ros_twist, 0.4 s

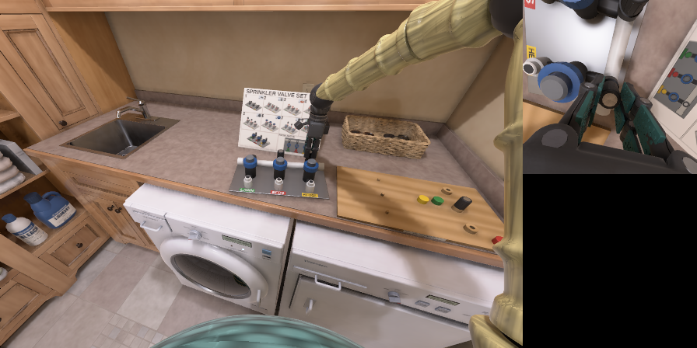R 835 -135 105, 1 2 -100, 100 -7 1, 27. Base. Camera 134 8 557, 76 7 -65, 10 -100 0

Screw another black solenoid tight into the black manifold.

twist: {linear: {x: 0.001, y: 0.000, z: -0.003}, angular: {x: -0.01, y: 0.02, z: -2.08}}
gripper: {position: 0.000}
cmd_vel: {linear: {x: 0.000, y: 0.000}, angular: {z: 0.000}}
